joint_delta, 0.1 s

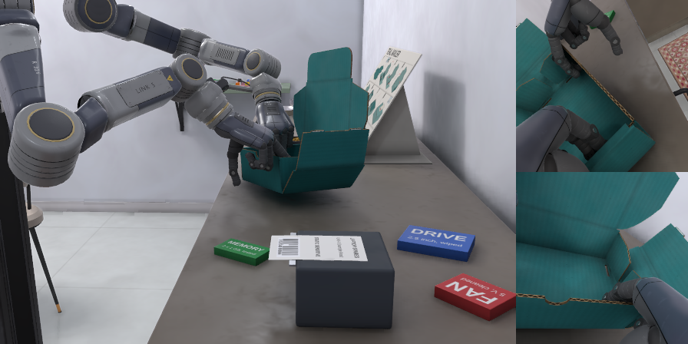R joints 45 49 -90 107 17 -73 62, 503 -92 53, 9 10 -99, 100 0 9, 69, tips 15 4 124, 23 89 125, 7 87 125, -10 40 66, -22 39 60. L joints 42 70 -95 82 95 -52 -41, 508 85 36, 0 0 -100, -28 96 0, 9, tips 16 -33 125, 23 -56 125, 6 -57 124, -10 -43 58, -22 -41 53. Torso joints 623. Base. Camera 590 -1119 342, -8 96 -26, 100 8 -1

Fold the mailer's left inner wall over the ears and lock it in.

R491511519513516479497501t500500500i500500500m499501500r500500500l500500500 L499505502505496498514491t499495499i500503499m500499500r500501502l501500501 B500500500
